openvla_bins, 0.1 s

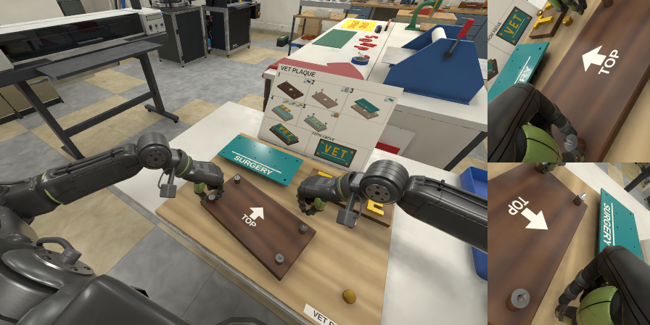R 173 132 550, 0 71 71, -74 -48 48, 0, tips 15 40 124, 16 53 126, 6 43 75, -10 40 66, -21 39 60. L -91 102 581, 0 71 70, -95 21 -21, 5, tips 15 -31 124, 16 -58 126, 7 -45 63, -10 -44 55, -22 -42 51. Base. Camera 531, 0 -71 -70

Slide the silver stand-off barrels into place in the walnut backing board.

127 122 122 128 128 128 47 128 128 128 128 129 128 128 128 128 128 128 128 128 128 128 128 128 128 128 128 128 0 128 128 128 128 128 128 128 128 128 128 128 128 128 128 128 128 128 128
